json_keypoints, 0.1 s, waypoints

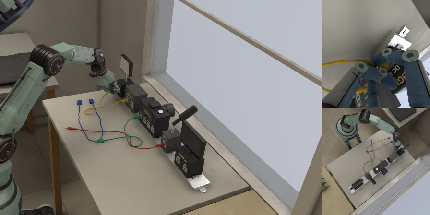R 558 379 40, 46 6 -89, 88 12 46, 16, tips 0 27 99, 9 -5 125, -9 -5 125. Base. Camera 25 -1316 1071, 37 77 -53, 92 -38 10
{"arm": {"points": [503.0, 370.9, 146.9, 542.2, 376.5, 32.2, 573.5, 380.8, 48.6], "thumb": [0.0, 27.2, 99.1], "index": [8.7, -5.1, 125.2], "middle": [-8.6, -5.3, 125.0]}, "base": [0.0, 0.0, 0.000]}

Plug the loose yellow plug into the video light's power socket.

{"arm": {"points": [509.0, 371.2, 144.8, 559.2, 378.0, 35.5, 576.6, 380.5, 45.6], "thumb": [0.0, 27.1, 99.2], "index": [-2.6, 0.7, 121.3], "middle": [2.7, 0.6, 121.3]}, "base": [0.2, 0.4, 0.000]}
